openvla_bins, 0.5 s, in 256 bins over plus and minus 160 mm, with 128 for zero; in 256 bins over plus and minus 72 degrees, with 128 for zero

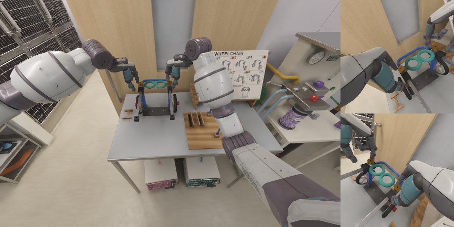R 3 -182 729, -19 72 67, -47 -66 58, 26, tips 21 24 153, 22 87 154, 9 54 93. L -200 -166 714, 20 66 72, -12 75 -65, 30, tips 21 -25 153, 21 -95 155, 8 -54 93. Head -3 47. Camera 1536, 0 -68 -73

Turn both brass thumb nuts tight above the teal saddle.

139 132 125 128 127 127 60 128 128 128 128 133 129 128 128 128 144 128 128 128 127 127 60 128 128 128 128 132 128 128 128 128 128 128
